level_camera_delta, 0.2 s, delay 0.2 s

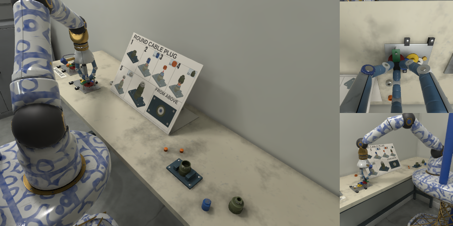R -349 552 967, 3 100 4, -24 -3 97, 13, tips 0 -15 146, 14 7 146, -10 7 145. Base. Camera 612, 5 60 80, 100 -9 0

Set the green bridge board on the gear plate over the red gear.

R500497500500500500487t500503499i495497498m499499502 B500500500
